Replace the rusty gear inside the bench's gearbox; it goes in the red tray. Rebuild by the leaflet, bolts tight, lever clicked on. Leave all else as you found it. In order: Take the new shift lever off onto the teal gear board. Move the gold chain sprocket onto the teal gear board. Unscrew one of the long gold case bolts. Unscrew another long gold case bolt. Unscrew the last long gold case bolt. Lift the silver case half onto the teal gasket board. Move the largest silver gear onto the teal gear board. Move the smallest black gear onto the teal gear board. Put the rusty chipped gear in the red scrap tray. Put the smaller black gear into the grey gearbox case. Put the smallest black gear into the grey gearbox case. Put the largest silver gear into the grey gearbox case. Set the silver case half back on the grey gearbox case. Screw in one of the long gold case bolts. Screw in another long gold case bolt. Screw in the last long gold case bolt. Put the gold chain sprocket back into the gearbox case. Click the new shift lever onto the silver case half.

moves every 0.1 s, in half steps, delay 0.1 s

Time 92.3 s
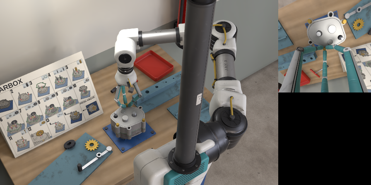C548 R489807512500600500403500525010t500488699i510505699m491506700e577723519

Rt500499500
R498494498i501501500m498501500
R498474498
R500454498500506500500t500499500i501501500m498500500
R502440494500530500500m499500500
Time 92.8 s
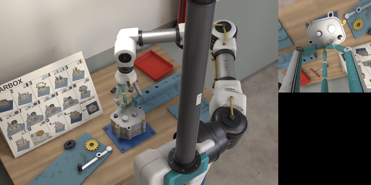C548 R489805512500600500403500525014t500486699i512506699m489508699e577723519

R506438490500560500500
R510450484500598500500
R515466480500628500500
R517482478500646500500
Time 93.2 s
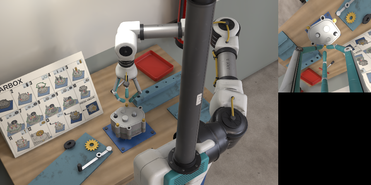C548 R490797511500600500417500556016t500485699i512507699m488507699e578719519

R517490478500656500500e516480492
R517496478500660500500e514476492
R517498476500662500500e514476492
R517498476500662500500
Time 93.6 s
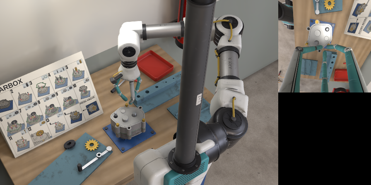C548 R493796508500600500485500599016t500485699i512507699m488507699e580716518

R517498476500660500500
R519498478500660500500e516492494
R517498478500662500500e518490494
R517498478500662500500e518482492
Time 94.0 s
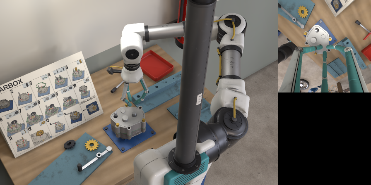C548 R496796505500600500565500576016t500485699i512507699m488507699e582714517

R517496476500662500500
R517498476500662500500
R517498476500662500500
R517498476500662500500e518486492
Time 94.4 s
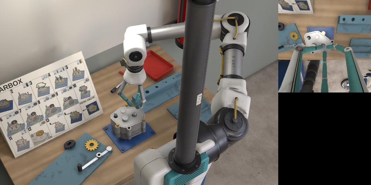C548 R498796502500600500600500499016t500485699i512507699m488507699e584711516

R517498476500660500500e518486492
R517496478500660500500e518480490
R519498478500660500500e516484490
R517498478500662500500e516482490
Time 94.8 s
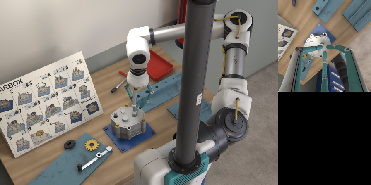C548 R501796499500600500564500423016t500485699i512507699m488507699e587709515

R517498476500662500500
R517498476500662500500
R517500476500662500500e518488492
R517506478500660500500e514488492
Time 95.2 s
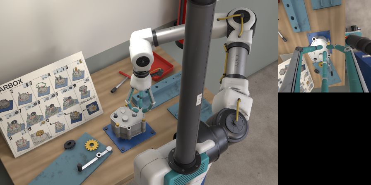C548 R504796495500600500483500401016t500485699i512507699m488507699e588706514

R517514478500652500500e512486492
R512526482500622500500
R508536486500588500500
R504538492500550500500
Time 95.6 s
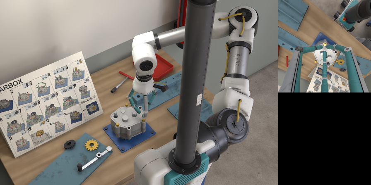C548 R506798493500600501419500441016t500485699i512507699m488507699e590703513

R502534494
R500522496
hold
hold
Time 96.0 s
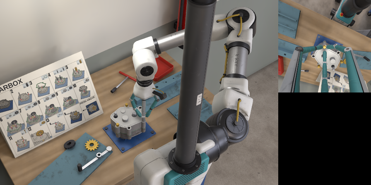C548 R507804492500600501411500454016t500485699i512507699m488507699e589705513

hold
hold
R500506498500506500500
R500512498500512500500
R500518498500512500500
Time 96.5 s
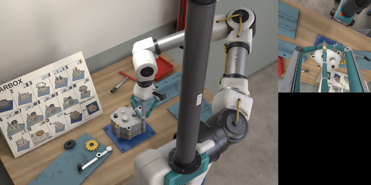C548 R507804492500600500410500455016t500485699i512507699m488507699e588705513

R498520498
R498514498500504500500
hold
hold
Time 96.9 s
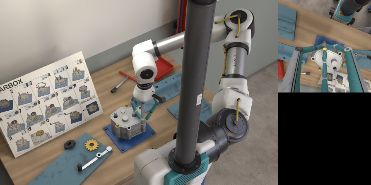C548 R507807492500600500409500460016t500485699i512507699m488507699e588707514

Rt500502500i498499500m502499500
Rt500504500i496498500m504498500
Rm504498500
Rt500504500i496498500m504497500
Rt500499500i496498500m504497500
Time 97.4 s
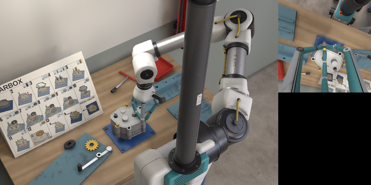C548 R507808492500600500408500460009t500488699i510505699m491506699e588707514

Ri496498500
Rt500502500i497499499m503498499
Rt500508498i493496497m507496497
Rt500511497i489494495m511494495
Ri489494495m511493495
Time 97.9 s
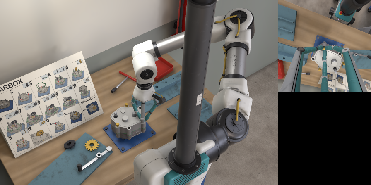C548 R507808492500600500408500460003t500490699i507504699m494504699e588707514

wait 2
R500498498500450500500i488494495
R500498498500400500500e508510500
R500498498500360500500
R500498498500344498500i488494495m512494495
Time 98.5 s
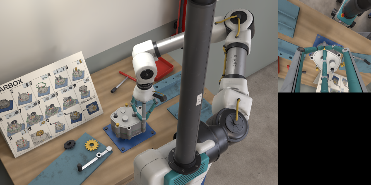C548 R507808492500600500418500443002t500492699i506504699m494503699e588708514

R500498498500338500500i489493495m512495495e508512500
R498498498500334500500m513495495
R498498498500332500500i491493496m514495495
R498498498502332500500t500507497i491492495m511494495
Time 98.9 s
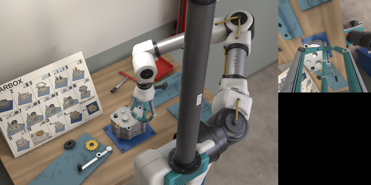C548 R507807492500600500489500401000t500493698i504505699m494503699e588709515

R500500498502334500500e510518502
R500500498500334500500
R500500498500334500500e508510500
R498500498500332500500t500505499i493493497m510496496
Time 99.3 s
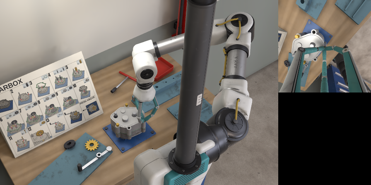C548 R507807492500600500571500429001t500493698i504505698m493503699e589712515

R498500498500332500500t500504499i494494498m510496497
R498502496500332500500e506512500
R498502496500334500500
R498504496500334500500
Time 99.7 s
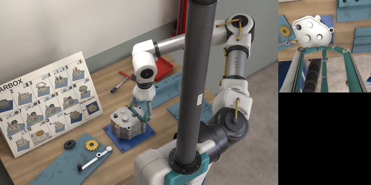C548 R507807493500600500599500511004t500492698i505506699m491503700e589713515

R500502496500334500500i494492497m512496495e508514500
R500504496500332500500
R500504496500332500500
R500504498500332500500e510516500
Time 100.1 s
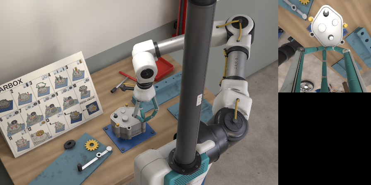C548 R507807492500600500554500584004t500492698i505506699m492504700e590714516

R500504498500334498500
R500504498500334498500e504508500
R498504496500334498500
R500504496500332500500
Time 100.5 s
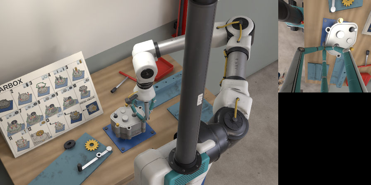C548 R507807493500600500468500595004t500491698i506506699m492503699e590716516

R500504496500332500500e510514500
R500504496500348500500t500505499i495495498m509498497
R500504498500432498500t500502499i498498499m503499499
R500504498500530498500t500499500i501500500m499500500e500498498
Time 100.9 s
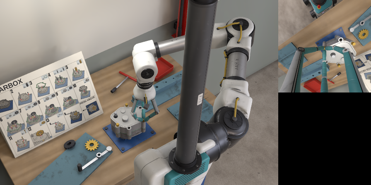C548 R507807492500600500406500535004t500491699i506506699m492503699e590717516

R500504498500608500500t500499500i501500500m499501500
R500502498500646500500t500498500i501501500m498501500
R500498496500660500500t500498500i501501500m498501500e508496498
R500498496500664500500t500498500i502501500m498501500
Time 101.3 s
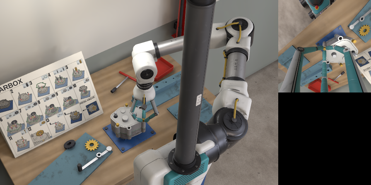C548 R507808493500600500421500561009t500489699i508507699m490504700e590717516

R498498496500666500500e504492498
R498500496500668500500m499501500
R498498498500668500500i502500500m499501500e502488496
R498498496500666500500t500499500m499501500
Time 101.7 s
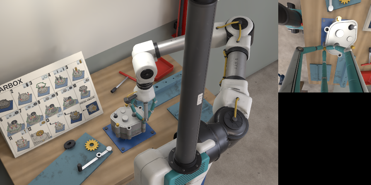C548 R507808492500600500497500600013t500487699i510508699m488506700e590716516

R500498496502666500500t500499501i502500500m500501500
R500498496502666500500e504490496
R500498498502668500500
R500498498500668500500
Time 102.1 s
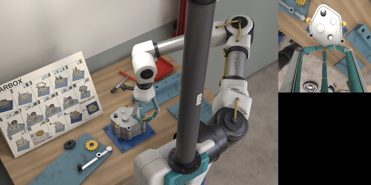C548 R507808492500600500576500565015t500486700i512508699m488507700e589714516

R498498498500668500500e506494498
R498498498500666500500
R498498498500666500500e500486496
R500498496500666500500
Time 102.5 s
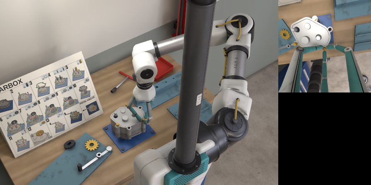C548 R507807492500600500598500481015t500486700i512508699m488507700e589713515

R500498498500668500500
R500498496502668500500e500488496
R500498496500668500500
R498498496500666500500t500504500i498499500m503499500
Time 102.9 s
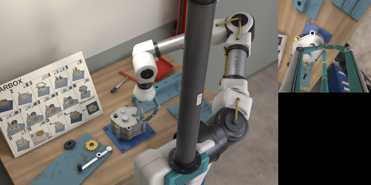C548 R507808492500600500546500411015t500486700i512508699m488507700e589711515

R498498498500666500500t500506500i496497500m505498500e502488496
R500498498500666500500t500506500m505497500
R500498498500666500500t500500499i496497500m505497500
R500498496500658500500t500503499i498499499m503498499e500490496
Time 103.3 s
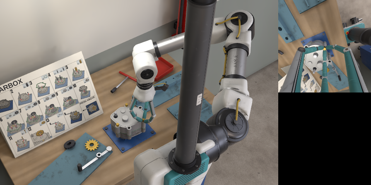C548 R507808492500600500460500408007t500491700i510506699m491506700e588709514

R500498498500618500500t500507498i493496498m507496497
Rt500512496i489494495m511493494
Ri488494495
R498498496500510500500m510492495
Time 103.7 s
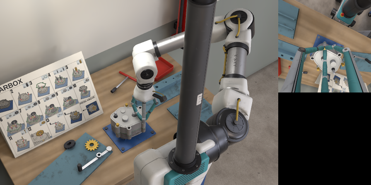C548 R507808493500600500410500456003t500493699i508504699m495505699e588707514

hold
hold
hold
R498498496500450500500t500511497i488495496m510491496
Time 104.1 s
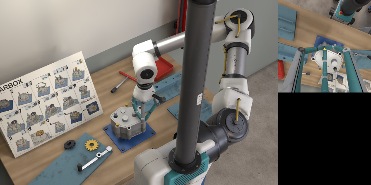C548 R507808492500600500409500460004t500491699i508504699m494505699e588707514

R498498496500400500500t500510497i489496496m509492496e508508500
R498498496500360500500m509492496
R498498498500342500500i491496497m510494496
R498498498500336500500t500510497i492495497m510495496e510518502
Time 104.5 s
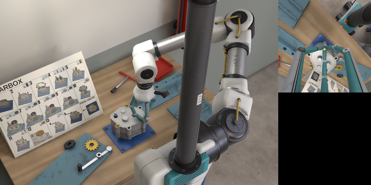C548 R507807492500600500438500421005t500491700i507505699m492504700e588708514

R498498498500334500500
R498498496500334500500t500509497
R500498496502334500500m509494496e506514500
R500498496502332500500
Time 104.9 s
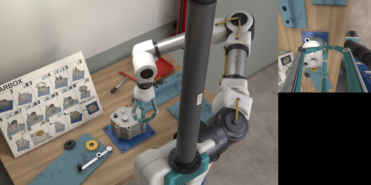C548 R507807492500600500522500402005t500491700i508505699m492505700e589710515

R500498496500332500500
R500498496500332500500e510514500
R498498496500334500500
R500498496500334500500
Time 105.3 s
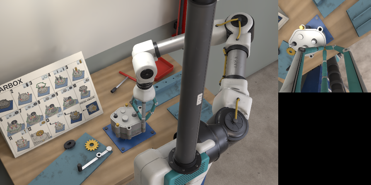C548 R507807492500600500590500457005t500491700i508505699m492505700e589712515

R500498496500334500500e510514500
R500498498500332500500
R500498498500332500500m509495497e510512500
R500498498500332500500
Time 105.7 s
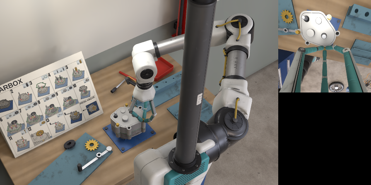C548 R507807492500600500590500543005t500491700i508506699m492505700e589714516

R500498498500334500500e510512500
R500500498500334500500
R500498498500334500500e506508498
R500498498500334500500
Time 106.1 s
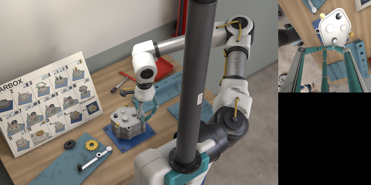C548 R507807492500600500523500597005t500491700i508506699m492505700e590715516

R498498498500332500500
R498498498500332500500e508508500
R498498498500332500500
R498498498500334500500
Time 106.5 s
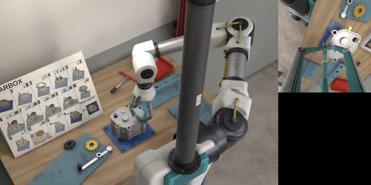C548 R507807492500600500438500578005t500491700i508506699m492505700e590717516

R498500498500350500500t500507497i494496497m507497497e508510500
R498500498500432500500t500502499i498499499m503499499
R498498498500528500500t500499500i501500500m500501500
R498498498500606500500t500499500i501501500m499501500e506496498
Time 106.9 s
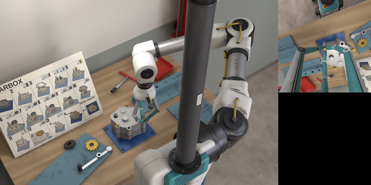C548 R507807492500600500403500525007t500490700i508506699m492505700e590718516

R498498498500646500500t500499500i502501500m498501500
R500498496502660500500t500498500i502502500m497501500e506492498
R500500496502664500500t500497500i503502500m496502500
R500500496500666500500t500497500i502501500e504492496
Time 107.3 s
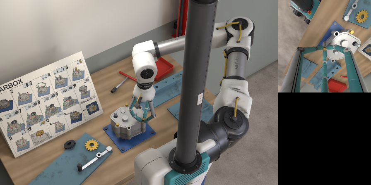C548 R507807492500600500445500583012t500488700i511507699m489507700e590717516

R498498498500668500500
R498498498500668500500
R498496496500666500500m500499500e502488496
R500498496500666500500m501499500
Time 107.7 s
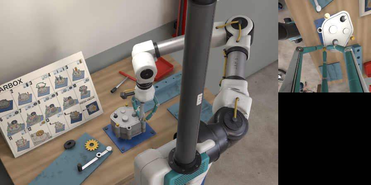C548 R507807492500600500531500595017t500485700i512508699m487508700e589716516

R500498496502666500500
R500498498502668500500e508492498
R500498498502668500500
R500498498500668500500e506490496
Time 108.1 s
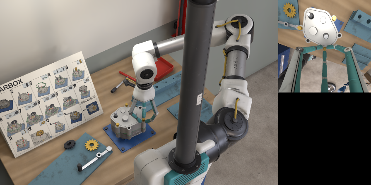C548 R507807492500600500593500536016t500485700i512508699m488507700e589714516

R500498496500666500500
R498498498500666500500
R498498498500666500500e504490496
R500498496500666500500
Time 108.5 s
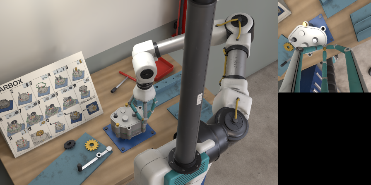C548 R507807492500600500586500450016t500485700i512508699m488507700e589712515

R500498496502668500500
R498498496500668500500e502488496
R498498498500668500500t500504500i498498500m503498500
R498498498500666500500t500506500i496497500m505497500
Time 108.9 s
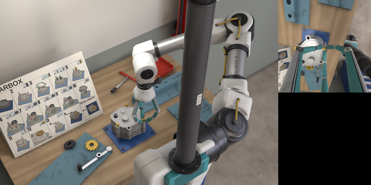C548 R507808492500600500514500401016t500485700i512508699m488507700e589711515

R500498498500666500500t500506500m505497500e504490496
R500498498500666500500t500502500i496497500m505497500
R500498496500658500500t500504498i496498498m505497498e502488496
R498498496500618500500t500508497i491495497m510494496
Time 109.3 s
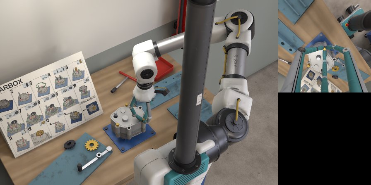C548 R507807492500600500432500427005t500491700i508504700m493504700e588708514

Rt500509497i491495496m509495496
R500498498500530500500t500507498i492497497m506496497
Rt500506499i494498498m505497498
hold
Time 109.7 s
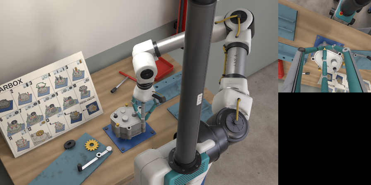C548 R507807492500600500409500459003t500492699i508504699m495504699e588707514

Rt500506498i493497498m505496498
R498498496500492500500
R498498496500450500500i491496497m505495498
R498498496500402500500i492497497e506510500
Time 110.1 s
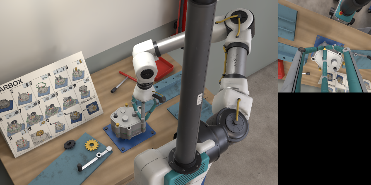C548 R507807493500600500409500458005t500491700i509504700m493505700e588707514

R498500496500364500500
R498498496500344500500
R498498498500338500500t500508497i493495497m509496496e510516502
R498498498500334500500m510496496
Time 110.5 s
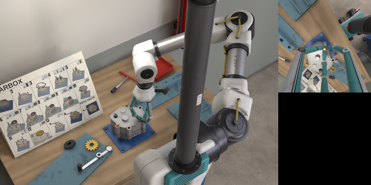C548 R507807492500600500457500410006t500491700i508505699m492503700e588709515

R498498498502334500500t500509497i491494497m512495496
R500498496502334500500m511495496e508512500
R500498496502334500500
R500498496500332500500i491493496
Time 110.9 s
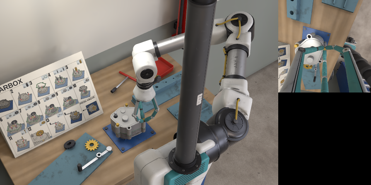C548 R507807492500600500543500410005t500491700i508505700m492504700e589711515

R500498496500332500500e508514500
R500498498500332500500
R500498498500334500500
R500498498500334500500e510514500
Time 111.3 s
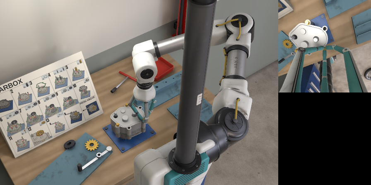C548 R507807492500600500598500478005t500491700i508505700m492504700e589712515

R500498498500334500500
R498498498500332500500e506510500
R498498498500332500500
R498498498500334500500e506508500
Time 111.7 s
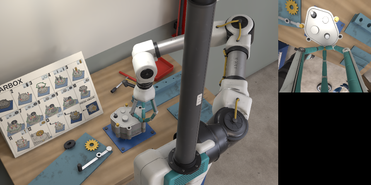C548 R507807492500600500578500562005t500491700i508505700m492504700e589714516

R500498498500334500500
R500498498500334500500
R500500498500332500500m512496496e510514500
R498498498500332500500
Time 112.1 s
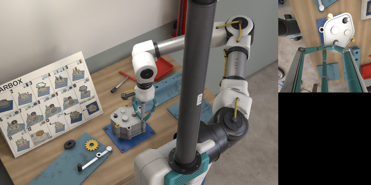C548 R507807492500600500501500600005t500491700i508505700m492504700e590716516

R498498498500332500500e510510500
R498498498500334500500
R498498498500334500500e510510500
R498498496500350500500t500507498i493495497m508497497
